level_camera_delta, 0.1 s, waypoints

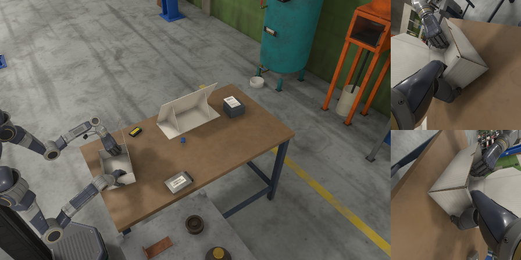R -466 1366 991, 48 87 14, -30 1 95, 4, tips 16 38 123, 21 57 123, 5 57 124, -12 58 122, -27 59 109. L -554 1361 1215, 34 94 8, -38 6 92, 6, tips 14 -32 122, 21 -53 123, 4 -54 123, -13 -55 122, -28 -55 110. Base. Camera 2186, -3 69 72, 100 4 0

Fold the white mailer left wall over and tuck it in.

R499502501500500501496t504522490i500495498m500491495r500496498l500499500 L500504499499500500494t502497500i500501500m500500501r500502499l500501500 B500499500
